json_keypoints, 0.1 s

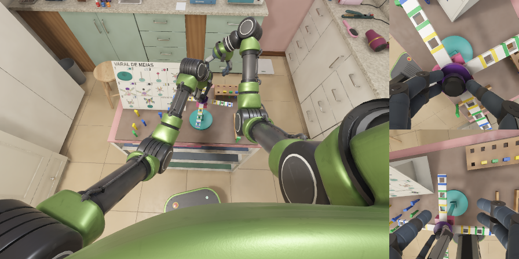R 675 -254 338, 9 13 -99, -29 -95 -15, 65, tips 0 -42 145, 12 41 147, -12 41 147. L 594 -167 263, -1 1 -100, 55 -84 -1, 33, tips 0 26 145, 12 -24 146, -12 -25 147. Base. Camera 96 -15 934, 43 -9 -90, -22 -98 0
{"right": {"points": [664.0, -269.2, 456.3, 687.0, -213.8, 344.0, 662.3, -294.5, 331.5], "thumb": [0.0, -41.6, 145.0], "index": [11.5, 40.9, 146.7], "middle": [-11.5, 40.8, 146.7]}, "left": {"points": [595.1, -168.2, 383.0, 608.6, -189.4, 262.7, 579.5, -145.2, 263.3], "thumb": [0.0, 25.8, 145.1], "index": [11.5, -23.7, 146.3], "middle": [-11.5, -24.6, 146.7]}, "base": [0.0, 0.0, 0.000]}

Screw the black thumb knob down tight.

{"right": {"points": [664.3, -269.3, 456.2, 687.3, -213.7, 343.8, 662.6, -294.9, 331.4], "thumb": [0.0, -42.3, 145.1], "index": [11.5, 41.5, 146.6], "middle": [-11.5, 41.4, 146.7]}, "left": {"points": [594.6, -168.0, 383.1, 609.4, -183.7, 262.9, 578.9, -151.0, 263.2], "thumb": [0.0, 22.0, 145.1], "index": [11.5, -19.8, 146.3], "middle": [-11.5, -20.0, 146.7]}, "base": [0.0, -0.1, 0.000]}
